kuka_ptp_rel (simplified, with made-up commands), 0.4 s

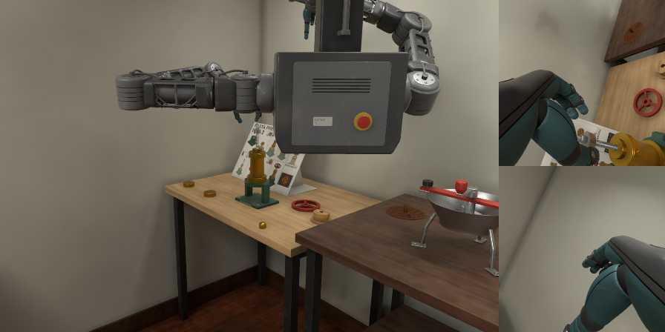R joints 125 16 -75 93 57 -102 80, 517 14 694, 52 1 -85, 84 -19 51, 96, tips 15 -12 123, 21 106 124, 4 106 125, -13 107 122. L joints 94 93 -86 131 -54 54 110, 398 246 358, 37 -17 -91, 6 98 -16, 49, tips 15 -15 125, 24 -78 125, 6 -80 125, -10 -41 66. Torso joints 407. Base. Camera -1128 220 564, 97 1 -25, 1 -100 0

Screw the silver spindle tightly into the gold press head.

L: PTP_REL {A1 0.74, A2 -10.50, A3 1.66, A4 -5.46, A5 -8.34, A6 4.45, A7 23.89}
L: GRIP(44.7)
L: SET_thumb({thumb_x 0.0, thumb_y 2.5, thumb_z 0.1})
L: SET_index({index_x 0.0, index_y -2.3, index_z 0.0})
L: SET_middle({middle_x 0.2, middle_y 2.5, middle_z 0.0})
L: SET_ring({ring_x 0.0, ring_y 0.0, ring_z 0.5})
